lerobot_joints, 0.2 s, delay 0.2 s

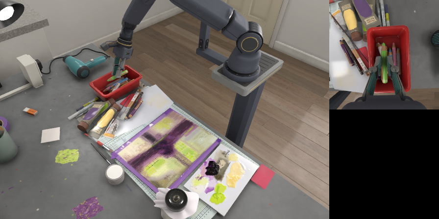R joints 54 57 -24 89 66 48 62, 365 -450 866, 42 0 -91, -1 -100 -1, 14. Camera 853 375 1571, -49 -51 -71, -73 69 0
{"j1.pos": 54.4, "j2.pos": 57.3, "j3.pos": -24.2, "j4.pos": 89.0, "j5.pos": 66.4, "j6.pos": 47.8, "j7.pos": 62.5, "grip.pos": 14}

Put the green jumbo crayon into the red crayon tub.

{"j1.pos": 54.9, "j2.pos": 62.4, "j3.pos": -26.8, "j4.pos": 82.4, "j5.pos": 68.1, "j6.pos": 51.1, "j7.pos": 62.4, "grip.pos": 0}
